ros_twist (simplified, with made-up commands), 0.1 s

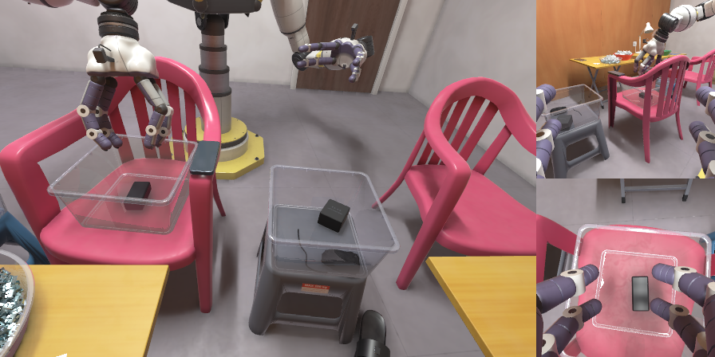R 483 -631 509, 35 -24 -91, -67 -74 -6, 77, tips 29 -51 234, 29 52 235, -29 51 235, -29 -51 234. L 563 116 623, 7 -100 -7, -100 -7 0, 202, tips 29 117 235, 29 -117 234, -29 -117 234, -29 117 234. Camera 1132 -853 869, -51 61 -60, 73 68 8

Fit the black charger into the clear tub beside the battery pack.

right_twist: {linear: {x: 0.036, y: 0.034, z: 0.218}, angular: {x: 0.10, y: 0.11, z: -0.06}}
right_gripper: {position: 0.077}
right_thumb: {thumb_x: 0.000, thumb_y: 0.000, thumb_z: 0.000}
right_index: {index_x: 0.000, index_y: 0.000, index_z: 0.000}
right_middle: {middle_x: 0.000, middle_y: 0.000, middle_z: 0.000}
right_ring: {ring_x: 0.000, ring_y: 0.000, ring_z: 0.000}
left_twist: {linear: {x: 0.000, y: 0.000, z: 0.000}, angular: {x: 0.00, y: 0.00, z: 0.00}}
left_gripper: {position: 0.202}
left_thumb: {thumb_x: 0.000, thumb_y: 0.000, thumb_z: 0.000}
left_index: {index_x: 0.000, index_y: 0.000, index_z: 0.000}
left_middle: {middle_x: 0.000, middle_y: 0.000, middle_z: 0.000}
left_ring: {ring_x: 0.000, ring_y: 0.000, ring_z: 0.000}
